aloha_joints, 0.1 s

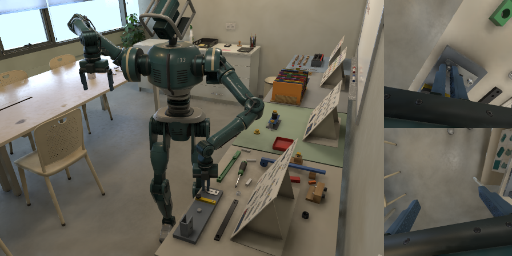R joints -20 138 37 107 -45 84 -142, 390 -253 485, 0 0 -100, 0 100 0, 110. L joints 57 41 -87 86 -115 70 -126, 455 221 39, 0 1 -100, -9 100 0, 10. Torso joints 495. Base. Camera 1547 382 925, -87 -17 -46, -18 98 -3
[0.990, 0.719, -1.512, 1.509, -2.008, 1.229, -2.193, 0.09, -0.342, 2.408, 0.637, 1.862, -0.789, 1.471, -2.475, 1.00, 0.495, 0.000, 0.000, 0.000]

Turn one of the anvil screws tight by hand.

[1.028, 0.723, -1.569, 1.513, -1.974, 1.202, -2.661, 0.00, -0.341, 2.407, 0.637, 1.863, -0.789, 1.471, -2.474, 1.00, 0.495, 0.000, 0.000, 0.000]
